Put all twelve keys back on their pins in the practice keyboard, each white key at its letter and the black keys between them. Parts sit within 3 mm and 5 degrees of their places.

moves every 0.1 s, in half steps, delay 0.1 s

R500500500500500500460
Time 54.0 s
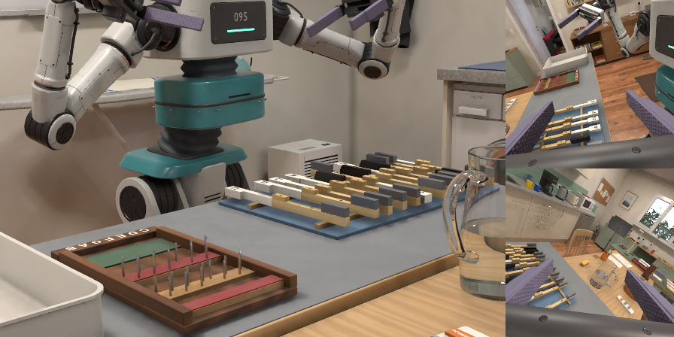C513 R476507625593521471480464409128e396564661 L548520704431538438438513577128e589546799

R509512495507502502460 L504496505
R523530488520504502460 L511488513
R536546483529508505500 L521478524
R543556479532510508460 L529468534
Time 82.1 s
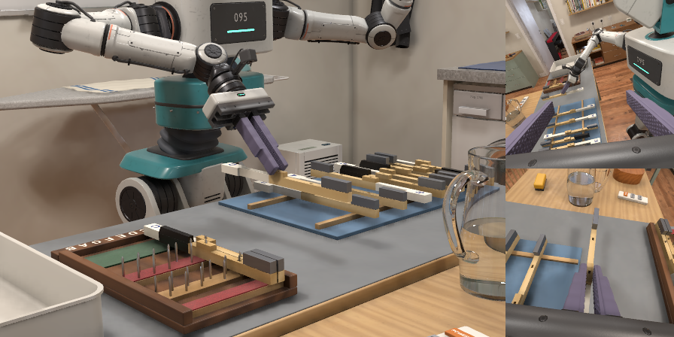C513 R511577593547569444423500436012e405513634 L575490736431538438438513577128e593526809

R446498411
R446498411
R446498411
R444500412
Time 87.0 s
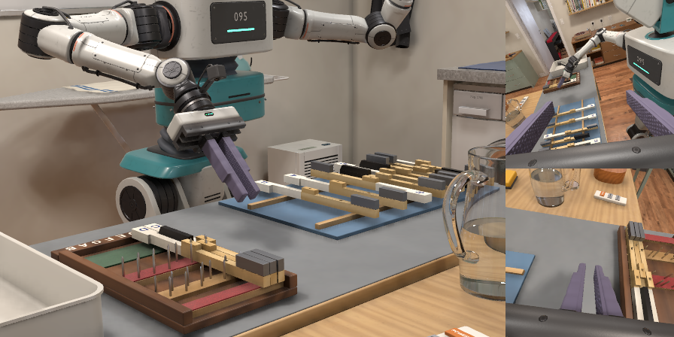C513 R505582572547568444424499435016e406514634 L575490736431538438438513577128e593526809

R570502586
R570502586
R570502586
R570500586e576490482
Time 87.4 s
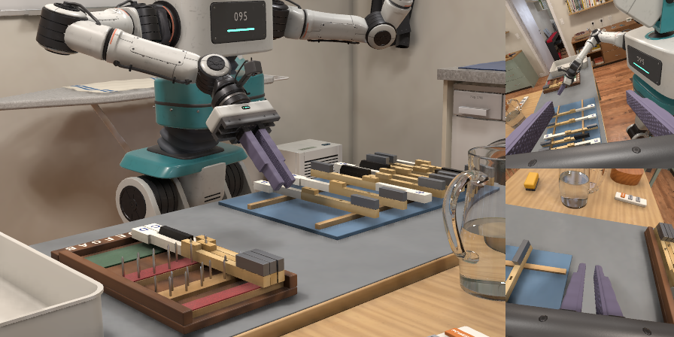C513 R520582591547568444424499435016e419513629 L575490736431538438438513577128e593526809

R570500586e586486485
R570500586e594492490
R570500586e601498497
R570500586e601502503
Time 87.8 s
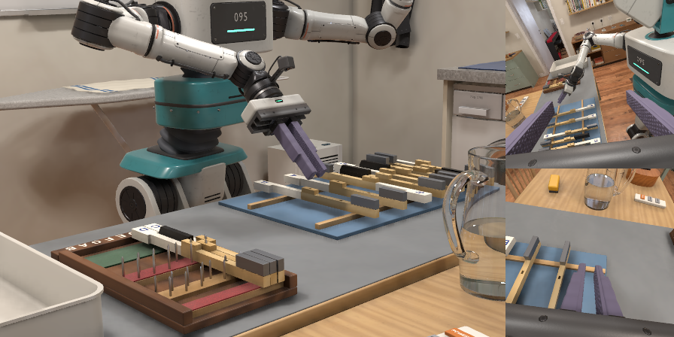C513 R536582610547568444424499435016e440511626 L575490736432538438438513577128e593526809

R570500586e606502512
R570502586e607502520
R570500584e603504528
R570498584499500498500e599510533
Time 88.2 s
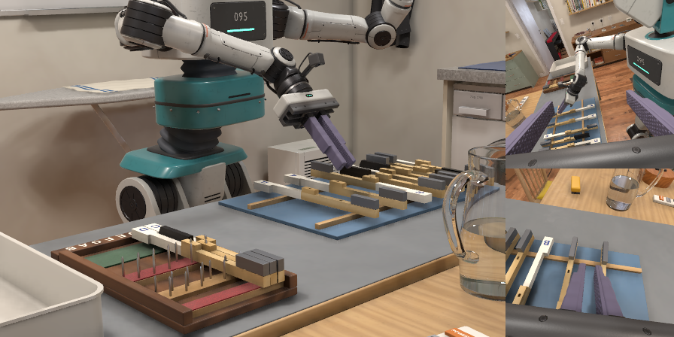C513 R552582628547568444424499435016e463512630 L575490736432538438438513577128e593527809

R568500586e597510540
R568504584e593510548
R564512579e584514551
R556518569e570518550
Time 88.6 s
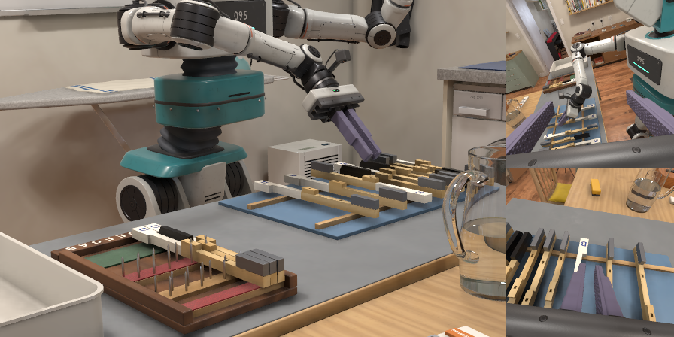C513 R569583649547568443423499436016e484514640 L576490736432538438438513577128e593526809

R537520546
R519522523
R506514506
R503504501502500499500
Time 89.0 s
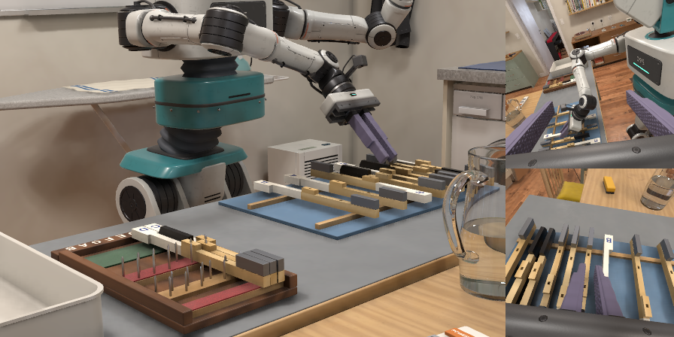C513 R575587655547568443423500436016e490518645 L575490736431538438438513577128e593526809

hold
hold
R498514501500500500512
R498528501
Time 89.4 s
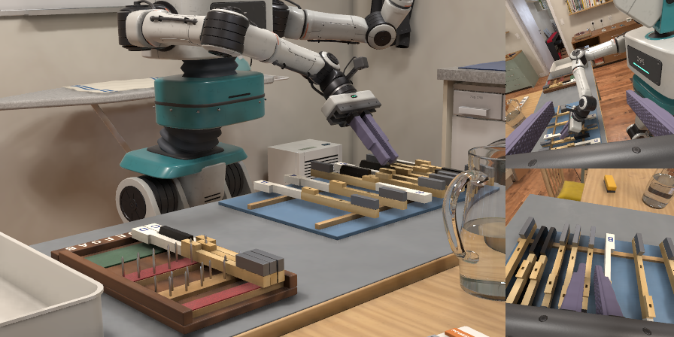C513 R575587655547568444423500436016e490518645 L575490736431538438438513577128e593526809

R500534500
R500528500
R499518503
hold
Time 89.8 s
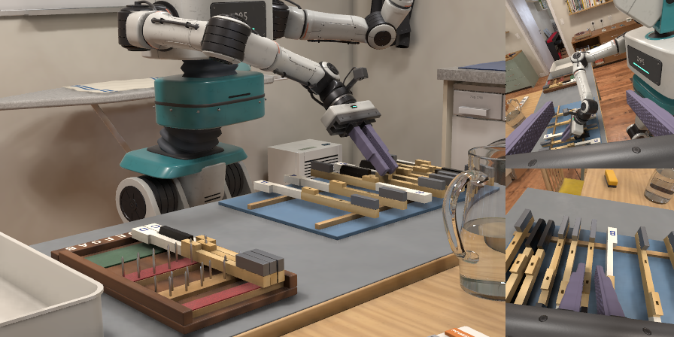C513 R574594655547568444423500436028e491522646 L575490736431538438438513577128e593526809

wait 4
R500500500500500500472
hold
hold
hold
